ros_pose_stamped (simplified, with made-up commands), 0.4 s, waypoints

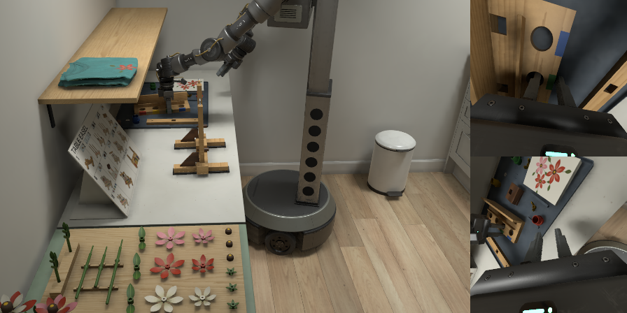R 391 -30 913, 62 6 -78, -37 -86 -36, 25. L 594 216 799, 0 0 -100, -42 91 0, 31. Base. Camera -139 2141 1734, 17 -84 -51, -98 -21 1
right_pose: {position: {x: 0.3909, y: -0.0301, z: 0.9127}, orientation: {x: -0.913, y: 0.240, z: -0.310, w: 0.114}}
right_gripper: {position: 0.0254}
left_pose: {position: {x: 0.5940, y: 0.2162, z: 0.7988}, orientation: {x: 0.213, y: -0.977, z: -0.001, w: 0.001}}
left_gripper: {position: 0.0309}
base: {forward: 0.0000, left: 0.0000, turn_left: 0.000}

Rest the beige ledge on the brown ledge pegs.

right_pose: {position: {x: 0.3909, y: -0.0300, z: 0.9127}, orientation: {x: -0.913, y: 0.240, z: -0.310, w: 0.114}}
left_pose: {position: {x: 0.5941, y: 0.2152, z: 0.7985}, orientation: {x: 0.213, y: -0.977, z: 0.000, w: 0.000}}
left_gripper: {position: 0.0089}
